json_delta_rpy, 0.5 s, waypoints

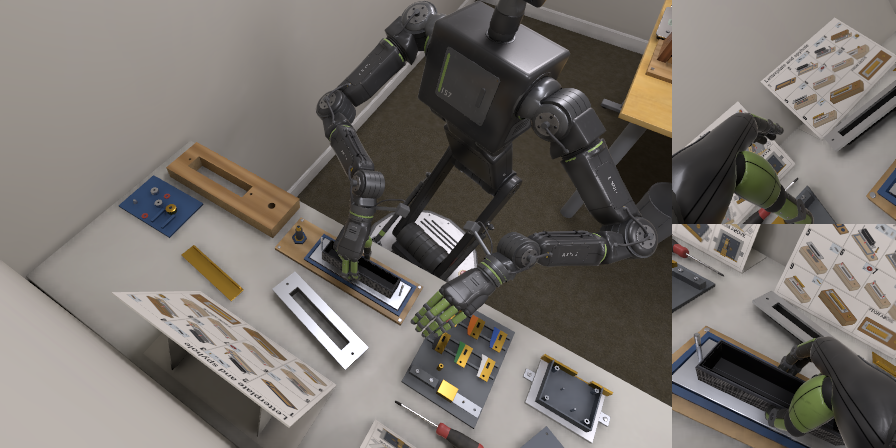R 518 120 53, -7 22 -97, 95 31 0, 41, tips 15 17 124, 23 73 125, 6 74 125, -10 43 56, -22 41 51. L 512 341 152, 50 -3 -86, -86 8 -50, 96, tips 15 12 123, 21 -106 124, 4 -106 125, -13 -107 122, -28 -104 102. Base. Camera 911 466 1007, -37 -42 -83, -78 63 3

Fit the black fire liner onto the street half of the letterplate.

{"right": {"position": {"x": -0.1, "y": 0.2, "z": -0.6}, "rotation": {"roll": -0.1, "pitch": 0.2, "yaw": -0.9}, "grip": 0.56, "thumb": {"thumb_x": 0.0, "thumb_y": -7.9, "thumb_z": 0.1}, "index": {"index_x": 0.1, "index_y": 8.1, "index_z": 0.2}, "middle": {"middle_x": 0.0, "middle_y": 8.4, "middle_z": 0.5}, "ring": {"ring_x": -0.5, "ring_y": -0.4, "ring_z": 0.5}, "little": {"little_x": 0.7, "little_y": -0.9, "little_z": 0.7}}, "left": {"position": {"x": 0.0, "y": 0.1, "z": 0.0}, "rotation": {"roll": 0.1, "pitch": -0.2, "yaw": 0.1}, "thumb": {"thumb_x": 0.0, "thumb_y": -0.1, "thumb_z": 0.0}}, "base": {"forward": 0.2, "left": -0.2, "turn_left": 0.0}}
